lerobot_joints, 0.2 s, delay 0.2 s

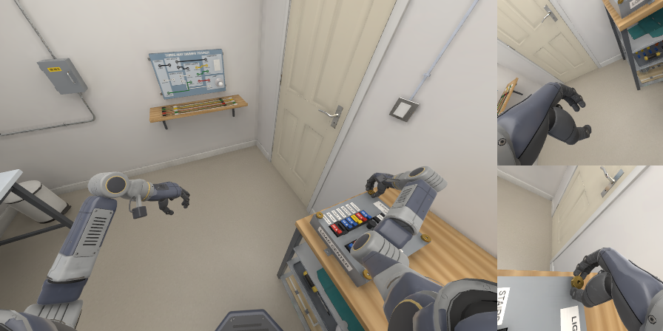R joints 39 49 15 53 13 -72 -43, 547 -577 82, 0 0 -100, 98 -18 0, 21, tips 15 28 125, 24 64 125, 7 64 126, -10 40 66, -21 39 59. L joints 65 44 -62 99 66 -86 -36, 470 240 138, 0 0 -100, -62 78 0, 35, tips 15 -22 125, 24 -72 125, 6 -72 125, -10 -41 66, -21 -39 59. Torso joints 655. Base. Head -3 43. Camera 117 -5 672, 73 -4 -68, -5 -100 0
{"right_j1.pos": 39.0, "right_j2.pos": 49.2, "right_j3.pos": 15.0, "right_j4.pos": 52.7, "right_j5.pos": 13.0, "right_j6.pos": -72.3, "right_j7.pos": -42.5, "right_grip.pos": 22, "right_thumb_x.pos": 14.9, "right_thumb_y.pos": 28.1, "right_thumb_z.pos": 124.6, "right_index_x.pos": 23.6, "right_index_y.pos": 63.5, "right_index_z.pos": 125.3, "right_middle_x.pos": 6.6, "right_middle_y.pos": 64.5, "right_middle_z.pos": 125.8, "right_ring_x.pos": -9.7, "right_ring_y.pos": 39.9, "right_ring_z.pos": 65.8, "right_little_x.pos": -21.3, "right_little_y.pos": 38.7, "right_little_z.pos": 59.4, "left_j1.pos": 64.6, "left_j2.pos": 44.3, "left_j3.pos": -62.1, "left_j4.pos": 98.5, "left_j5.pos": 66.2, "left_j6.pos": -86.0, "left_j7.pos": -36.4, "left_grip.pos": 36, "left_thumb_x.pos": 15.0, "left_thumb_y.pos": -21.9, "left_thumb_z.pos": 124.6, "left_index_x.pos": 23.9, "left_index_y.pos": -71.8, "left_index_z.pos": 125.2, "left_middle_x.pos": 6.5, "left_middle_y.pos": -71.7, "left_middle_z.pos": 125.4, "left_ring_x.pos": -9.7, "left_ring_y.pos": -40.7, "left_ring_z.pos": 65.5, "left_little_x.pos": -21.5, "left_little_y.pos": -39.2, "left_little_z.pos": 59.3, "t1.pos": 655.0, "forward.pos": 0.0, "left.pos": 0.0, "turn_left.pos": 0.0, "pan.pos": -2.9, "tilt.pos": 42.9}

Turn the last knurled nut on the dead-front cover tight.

{"right_j1.pos": 39.0, "right_j2.pos": 49.1, "right_j3.pos": 15.0, "right_j4.pos": 52.7, "right_j5.pos": 13.0, "right_j6.pos": -72.2, "right_j7.pos": -42.6, "right_grip.pos": 2, "right_thumb_x.pos": 16.9, "right_thumb_y.pos": 50.8, "right_thumb_z.pos": 116.8, "right_index_x.pos": 22.8, "right_index_y.pos": 55.1, "right_index_z.pos": 122.5, "right_middle_x.pos": 5.5, "right_middle_y.pos": 52.1, "right_middle_z.pos": 120.9, "right_ring_x.pos": -9.7, "right_ring_y.pos": 40.4, "right_ring_z.pos": 63.3, "right_little_x.pos": -20.8, "right_little_y.pos": 39.2, "right_little_z.pos": 56.9, "left_j1.pos": 64.6, "left_j2.pos": 44.3, "left_j3.pos": -62.1, "left_j4.pos": 98.5, "left_j5.pos": 66.2, "left_j6.pos": -86.0, "left_j7.pos": -36.3, "left_grip.pos": 36, "left_thumb_x.pos": 15.2, "left_thumb_y.pos": -21.2, "left_thumb_z.pos": 124.6, "left_index_x.pos": 23.9, "left_index_y.pos": -72.4, "left_index_z.pos": 125.2, "left_middle_x.pos": 5.8, "left_middle_y.pos": -72.1, "left_middle_z.pos": 125.6, "left_ring_x.pos": -9.8, "left_ring_y.pos": -40.8, "left_ring_z.pos": 65.2, "left_little_x.pos": -20.9, "left_little_y.pos": -39.2, "left_little_z.pos": 58.9, "t1.pos": 654.9, "forward.pos": 0.0, "left.pos": 0.0, "turn_left.pos": 0.0, "pan.pos": -2.9, "tilt.pos": 42.9}
